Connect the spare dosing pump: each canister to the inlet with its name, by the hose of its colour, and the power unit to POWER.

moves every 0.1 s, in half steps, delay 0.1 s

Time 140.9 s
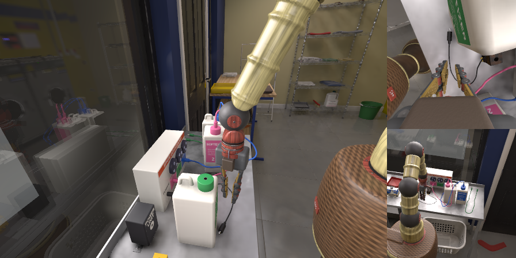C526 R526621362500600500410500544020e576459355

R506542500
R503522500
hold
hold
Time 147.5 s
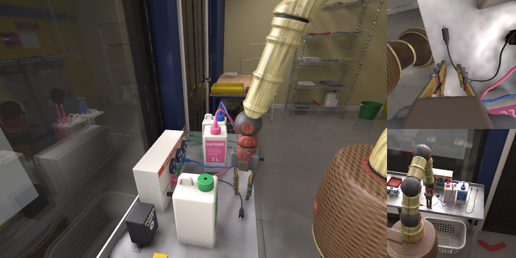C526 R539628376500600500407500537027e577462366

R484486426493494502500
R483500430492494503500
R485502448493494502500
R492500473
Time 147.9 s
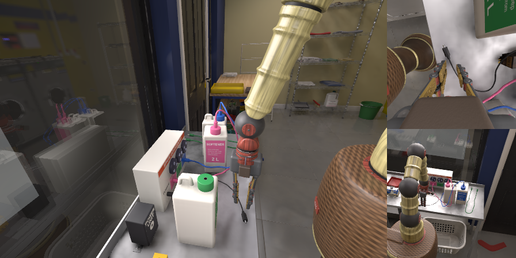C526 R536625363499600496406500534027e578459358

hold
hold
R504496501499500501500
hold
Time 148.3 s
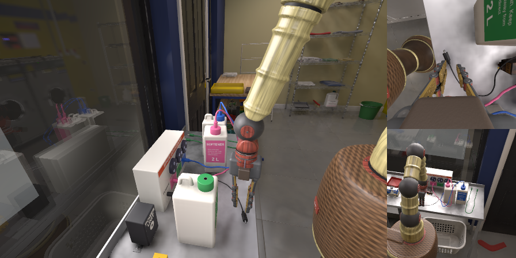C526 R535625361499600495406500533027e577460357

hold
R500498500500514500500
R501498499500530500500
R503498497500546500500
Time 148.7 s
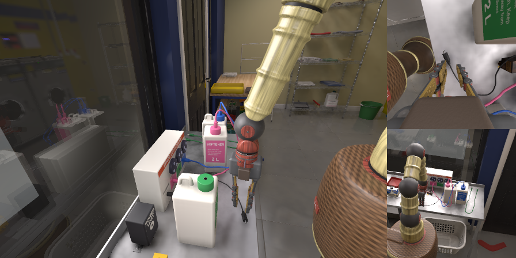C526 R535625360498600495409500542027e577459357

R503496497500554500500
R503496494500558500500
R503498494500560500500
R503498494500560500500
